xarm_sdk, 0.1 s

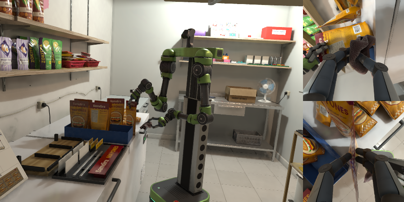R 480 -169 1074, 7 -42 -91, -99 -17 1, 8, tips 0 -13 146, 12 13 147, -12 11 147. L 342 -94 940, 93 -37 -7, 10 43 -90, 0, tips 0 11 145, 12 -7 147, -12 -5 147. Base. Camera 1457 1576 1477, -55 -82 -17, -83 55 6
right.set_servo_cartesian([479.8, -168.6, 1074.2, 179.7, -24.9, -80.0])
right.set_gripper_position(54)
right.move_thumb(0.0, -13.1, 145.5)
right.move_index(11.5, 13.0, 146.6)
right.move_middle(-11.5, 11.1, 147.1)
left.set_servo_cartesian([342.0, -93.6, 940.5, -94.4, 26.0, -113.6])
left.set_gripper_position(3)
left.move_thumb(0.0, 11.4, 145.1)
left.move_index(11.5, -6.8, 147.1)
left.move_middle(-11.5, -5.3, 146.9)
base.move(0.0, 0.0, 0.0)

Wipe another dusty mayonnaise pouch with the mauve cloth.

right.set_gripper_position(0)
right.move_thumb(0.0, -8.1, 145.5)
right.move_index(11.5, 8.0, 146.6)
right.move_middle(-11.5, 5.1, 147.0)
left.set_servo_cartesian([342.2, -93.6, 940.7, -94.5, 26.1, -113.5])
left.set_gripper_position(0)
left.move_thumb(0.0, -10.3, 133.8)
left.move_index(11.5, 13.2, 136.9)
left.move_middle(-11.5, 12.9, 138.1)
base.move(0.1, 0.0, 0.0)
